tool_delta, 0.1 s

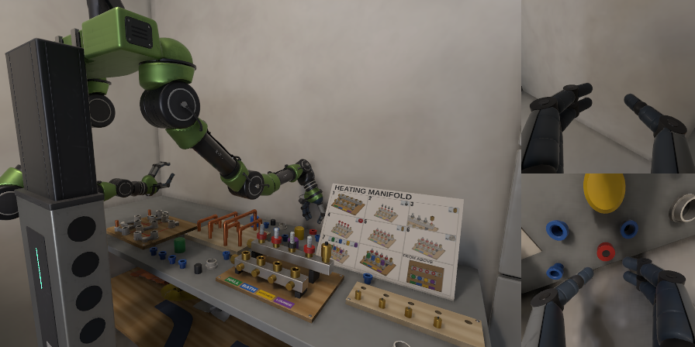R 245 408 1189, 8 98 19, -66 -9 75, 41, tips 0 -29 145, 12 28 146, -12 29 147. L -426 197 1247, 50 -47 73, 26 88 38, 44, tips 0 31 145, 12 -30 147, -12 -30 147. Base. Camera 481, 0 17 99, 100 0 0

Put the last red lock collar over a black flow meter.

R505499528504498502501t500500500i500500500m500500500 L500500500500500500501t500500500i500500500m500500500 B500500500
